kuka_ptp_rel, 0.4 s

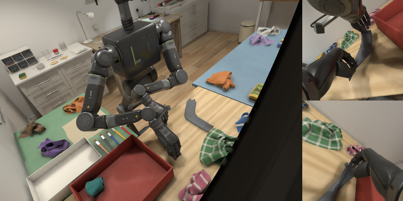R joints 27 47 -49 114 10 -66 60, 476 -228 871, 19 -2 -98, 98 -5 19, 0, tips 16 43 121, 21 57 125, 4 56 124, -13 54 122, -28 56 109. L joints 36 -11 -89 97 -13 -114 92, 299 -145 869, 19 4 -98, -97 -17 -19, 0, tips 16 -43 121, 21 -58 124, 4 -58 124, -13 -54 122, -28 -56 109. Torso joints 358. Base. Camera 843 -561 1619, -63 44 -64, 68 72 -17

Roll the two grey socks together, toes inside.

R: PTP_REL {A1 1.30, A2 -5.11, A3 -1.62, A4 0.86, A5 -2.83, A6 -5.29, A7 0.53}
L: PTP_REL {A1 -4.09, A2 5.56, A3 3.49, A4 7.76, A5 -5.32, A6 -0.67, A7 -5.58}
L: GRIP(0.1)
